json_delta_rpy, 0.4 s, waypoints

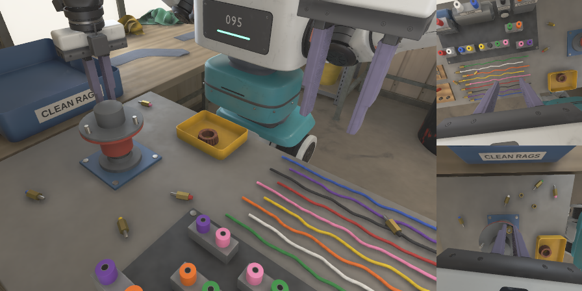R 445 -134 986, 0 0 -100, -99 15 0, 16. L 380 340 1118, 0 0 -100, 0 -100 0, 56. Base. Camera 740 432 1326, -62 -49 -62, -63 77 2

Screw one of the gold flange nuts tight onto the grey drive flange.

{"right": {"position": {"x": -0.9, "y": -0.1, "z": -0.2}, "rotation": {"roll": 0.0, "pitch": 0.0, "yaw": -2.1}, "grip": 0.24}, "left": {"position": {"x": -0.2, "y": -0.4, "z": 0.4}}, "base": {"forward": -0.2, "left": 0.0, "turn_left": 0.0}}
